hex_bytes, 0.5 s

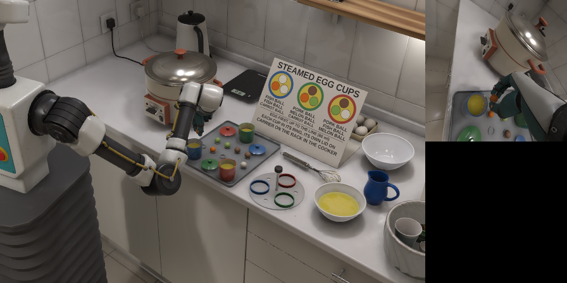R -42 1137 1622, 1 100 0, -28 1 96, 13, tips 15 34 124, 23 62 125, 6 61 124, -10 40 58, -21 40 53. Base. Camera 1236, 0 59 81, 100 0 0

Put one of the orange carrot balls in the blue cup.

8F26E38E87E680E8B4FFF8008207F57FF7E37F07FA7E37F68018077F27FB80B7F4800800800
